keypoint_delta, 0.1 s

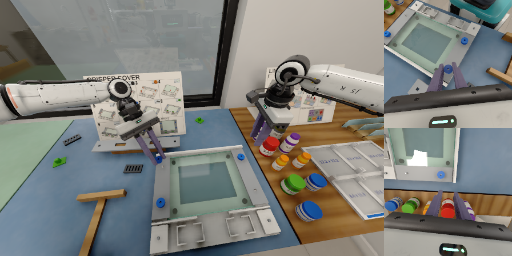R 249 382 324, 1 100 0, -2 0 100, 34. L -123 409 252, 39 82 -41, -71 -1 -70, 25. Base. Camera 495, 0 71 71, 100 0 0

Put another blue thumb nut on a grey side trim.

R500500500 L505521495526501523489500488 B500500500
